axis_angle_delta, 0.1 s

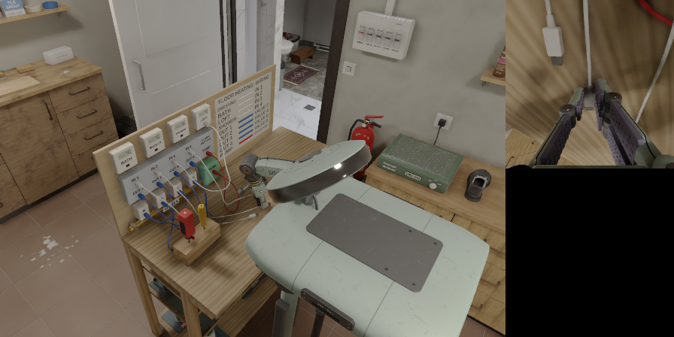R 544 -331 829, -11 -23 -97, 89 -45 1, 15. Base. Camera -141 588 1919, 50 -61 -62, -77 -63 1

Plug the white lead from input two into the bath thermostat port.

position: 0.2 0.5 3.6; rotation: -0.03 0.07 1.00 2.5; gripper: 0.0
base: 0.0 0.0 0.0
